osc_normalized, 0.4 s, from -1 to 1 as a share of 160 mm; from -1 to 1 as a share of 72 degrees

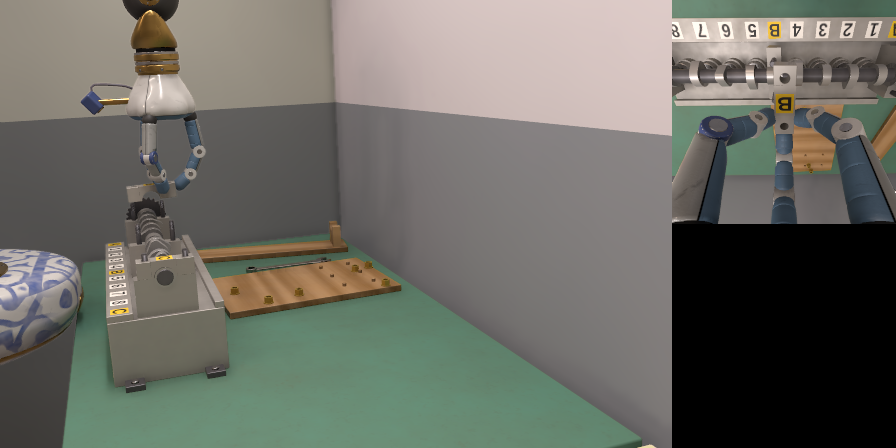R 368 -31 208, 0 1 -100, 50 87 1, 16, tips 0 -16 146, 14 9 147, -12 7 146. Base. Camera 306 -1027 353, 29 93 -22, 95 -30 -4

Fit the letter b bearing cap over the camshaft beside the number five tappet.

[-0.015, -0.061, -0.140, 0.000, 0.000, 0.002, 0.99, 0.000, 0.000, 0.000, 0.000, 0.000, 0.000, 0.000, 0.000, 0.000, 0.000, 0.000, 0.000]
